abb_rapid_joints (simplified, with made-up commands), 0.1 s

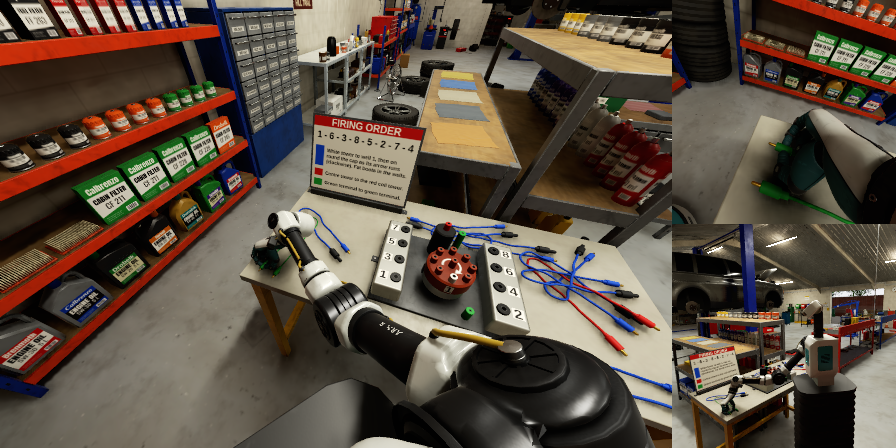R joints 42 -3 56 35 -74 -27, 603 -74 -5, -21 33 -92, 84 55 1, 0, tips 18 36 105, 19 57 107, 6 45 63, -10 42 56, -22 42 51. Torso joints 365. Base. Head -30 42. Camera 77 -45 651, 62 -37 -69, -50 -87 1
MoveAbsJ [41.6,-2.8,56.3,35.1,-74.3,-27.3], v10, fine, tool0;
g_MoveTo 0.0;
Set_thumb [18.0,35.7,105.2];
Set_index [19.0,56.7,107.1];
Set_middle [6.4,44.6,62.7];
Set_ring [-10.3,42.2,56.2];
Set_little [-21.9,41.7,51.4];
Set_torso [365.0];
Set_base [0.0,0.0,0.0];
Set_head [-29.9,42.1];

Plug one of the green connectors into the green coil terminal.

MoveAbsJ [41.5,-2.8,56.1,35.0,-74.1,-27.3], v20, fine, tool0;
Set_thumb [20.8,57.9,90.9];
Set_index [23.1,35.4,91.7];
Set_middle [6.4,44.6,62.6];
Set_ring [-10.2,43.7,55.5];
Set_little [-21.7,41.5,50.7];
Set_base [0.0,0.2,0.0];
